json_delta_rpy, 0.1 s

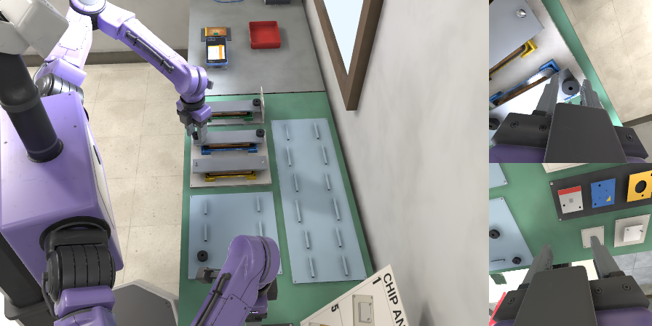R 353 -346 981, 0 0 -100, -28 -96 0, 63. L 404 272 877, 0 0 -100, -54 84 0, 37. Base. Camera 213 -705 1879, 22 62 -76, 94 -34 0

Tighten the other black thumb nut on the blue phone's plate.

{"left": {"rotation": {"roll": 0.0, "pitch": 0.0, "yaw": 12.8}}}
